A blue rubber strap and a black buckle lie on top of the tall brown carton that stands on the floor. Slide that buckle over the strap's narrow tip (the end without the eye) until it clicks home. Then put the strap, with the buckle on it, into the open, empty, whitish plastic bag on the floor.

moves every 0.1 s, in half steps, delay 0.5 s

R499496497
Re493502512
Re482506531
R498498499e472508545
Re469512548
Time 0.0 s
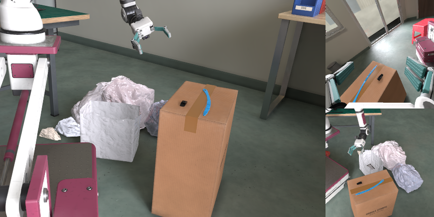C524 R496570561549532419416541465120e436468600

R500496500e468512545
Re468514544
R500496500499498502460e471516542
R511498498498492512460e486506520
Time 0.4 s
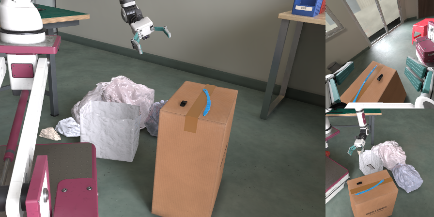C524 R496570561549532419416541465120e434469603

R526498495496484522460
R535500492494480528460
R535502492492478531500
R534500494492476531500
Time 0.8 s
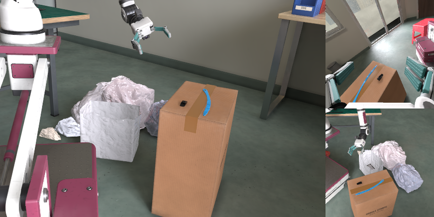C524 R496570561549532419416541465120e427472613

R534500494493476529500
R534500494492476527500
R534500494492476527500
R533500493493476525500
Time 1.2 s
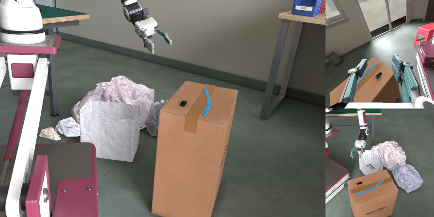C524 R502571561552538424415525454060e427471614

R533500493491474524500
R534500494491472524500
R534500494491472524500
R533500493489472524500
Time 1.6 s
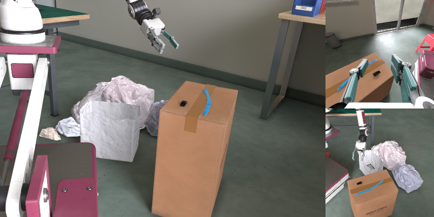C524 R509572560556545431421503438061e430469608

R533500493490472522500
R534500494490470522500
R534500494488470519500
R534500494488470519500
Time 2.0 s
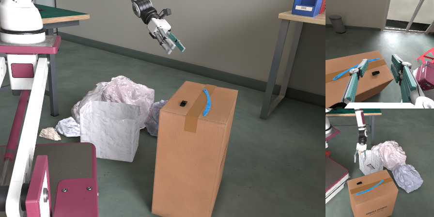C524 R517573559560552439436485424060e432468604

R533500493490470520500e514498473
R530498494490470520500e514498473
R530498494490472520500e512500481
R530496494491470522500e511504487
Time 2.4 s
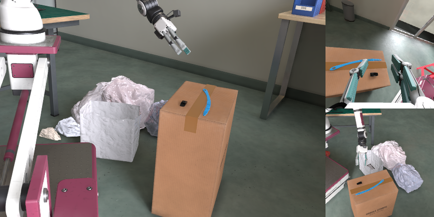C524 R525573558563558448458469415061e435467600

R528496494492470521500
R528498494492470521500
R527500495492470521500e503548555
R530494499491468518500e504550551
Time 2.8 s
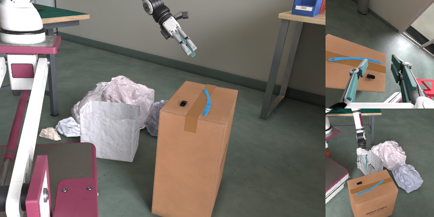C524 R532574557565563457484457411061e438467595

R532492501492468516500e513530511
R529494492494468517500
R528496494494468517500
R528496494492468514500
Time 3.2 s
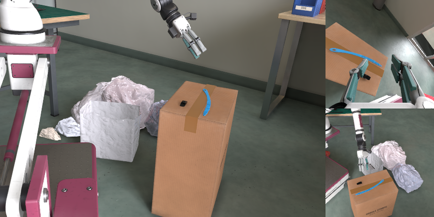C524 R538575555562572468511451413061e440470595

R529498496492466514500
R529496492495466513500
R527496495496464511500
R528498494496464511500
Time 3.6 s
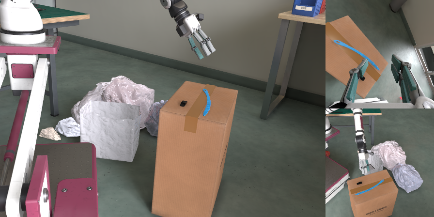C524 R545574555559578478538449423061e443477599

R529500496494466510500
R531504492491466512500
R531506492491466512500
R533512493487468512500
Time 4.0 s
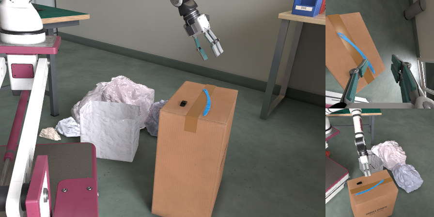C524 R552575554554583489562451438061e448479592

R532514495485470511500
R521508495491482507500
R506500496497494503500
hold
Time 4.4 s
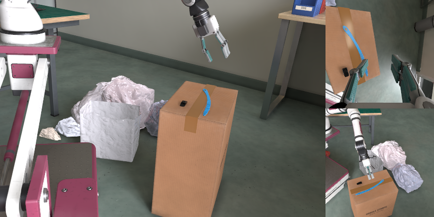C524 R559576553548588498580455460061e454484584

hold
hold
hold
R499494497
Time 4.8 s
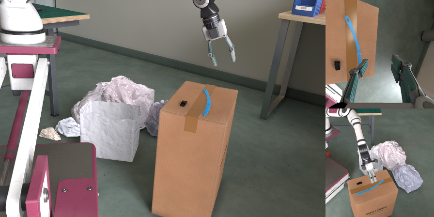C524 R564578552542591498588459478061e460493578

R499492497
hold
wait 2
R498498499
R500508500e500512504
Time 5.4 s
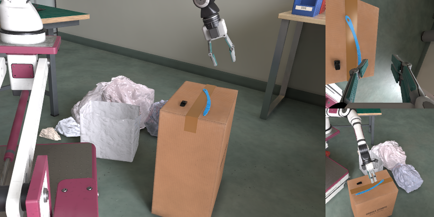C524 R564578552542591498589459479061e460494578

R499522502e502528507
R497536501e501542509
R498542499e501548509
R499536497e500544504
R499536497e500544504
R499534497e500542504
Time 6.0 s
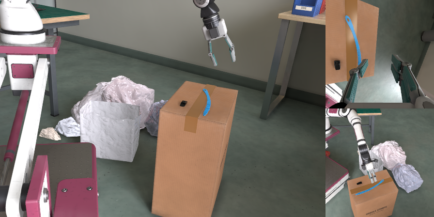C524 R564579552542591498588459479061e460494579

R499530497e500540504
R499530497e499540504
R498536499e499544502
R499540497e501546503
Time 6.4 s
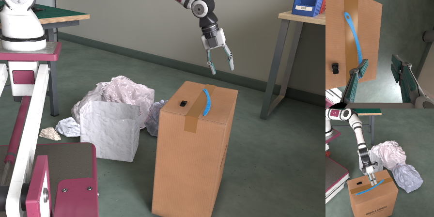C524 R564588553542591498589459479061e460504580

R501536498e501544503
R501532498e501540503
R498530499e499538504
R499530497e499540504
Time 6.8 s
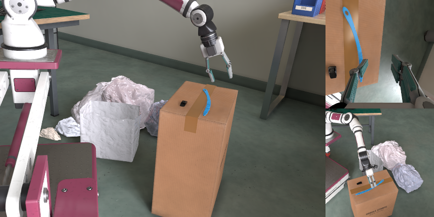C524 R564596552542591498588459479060e460513581

R499528497e499540504
R499520497e499532502
R500504500e499516502
R500496500
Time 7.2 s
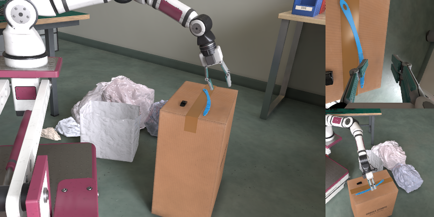C524 R564605552542591498588459478061e460522582

hold
hold
hold
R486506486501500513500
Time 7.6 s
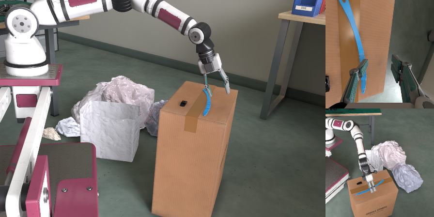C524 R564612552542591498588459479061e460530582

R473516475502500529500
R468520466501500537500
R467520468501498537500
R467518468502498535500
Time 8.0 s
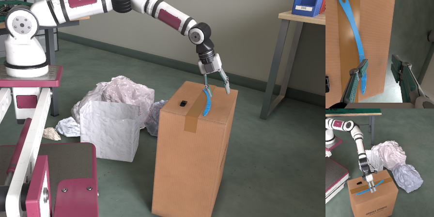C524 R564612552542591498588459479061e460531583

R468518471502500533500
R479510481500500522500
R492502493501500509500
hold
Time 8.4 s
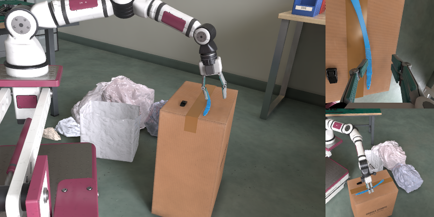C524 R560615548526597499594475478061e463537576

hold
R498498499501500498472
R499500497
R501504498500500500500
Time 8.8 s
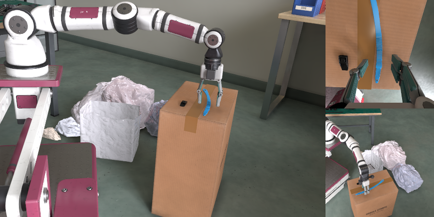C524 R554619543504600500598496479061e467548562

R501508496
R501508496499502502500
R499508497
R498510499
